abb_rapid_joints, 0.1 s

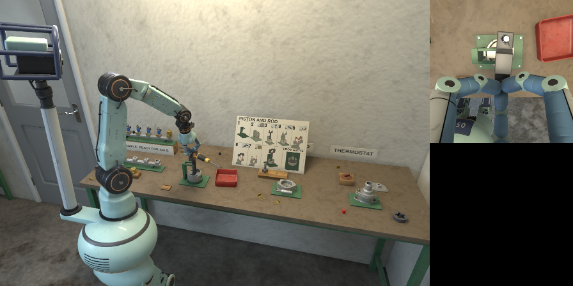R joints 33 3 123 16 38 77, 360 -199 205, 23 -2 -97, -50 -86 -10, 3, tips 0 -9 131, 10 3 132, -8 4 131. Torso joints 296. Base. Camera -882 -702 996, 84 25 -49, 27 -96 -3
MoveAbsJ [32.8,2.7,123.0,15.6,38.0,76.7], vmax, fine, tool0;
g_MoveTo 2.6;
Set_thumb [0.0,-8.8,131.2];
Set_index [9.8,3.0,131.7];
Set_middle [-7.7,4.3,131.1];
Set_torso [296.2];
Set_base [0.0,0.0,0.0];

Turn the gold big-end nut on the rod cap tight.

MoveAbsJ [32.8,2.9,123.0,15.3,37.8,91.8], vmax, fine, tool0;
g_MoveTo 0.0;
Set_thumb [0.0,-1.8,126.9];
Set_index [-3.0,0.0,121.7];
Set_middle [-1.4,-4.4,125.1];
Set_base [0.1,0.0,0.0];
